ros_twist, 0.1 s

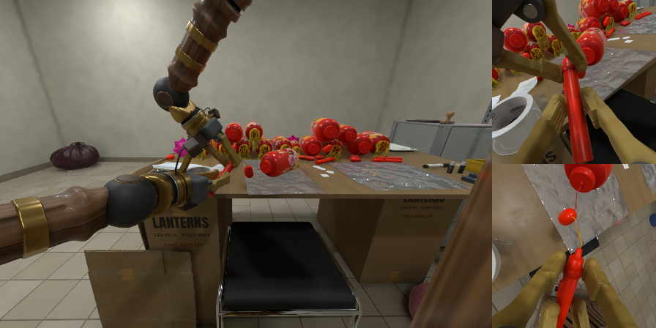R 486 -355 101, -27 -56 -78, -93 -4 35, 22. L 470 -303 75, 25 -95 -18, -97 -25 -1, 18. Head -46 18. Camera 152 -67 241, 66 -68 -32, -72 -70 1

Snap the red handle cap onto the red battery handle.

right_twist: {linear: {x: 0.000, y: 0.000, z: 0.000}, angular: {x: 0.00, y: 0.00, z: 0.00}}
right_gripper: {position: 0.009}
left_twist: {linear: {x: 0.000, y: 0.000, z: 0.000}, angular: {x: 0.00, y: 0.00, z: 0.00}}
left_gripper: {position: 0.008}
head: {pan: 0.00, tilt: 0.00}
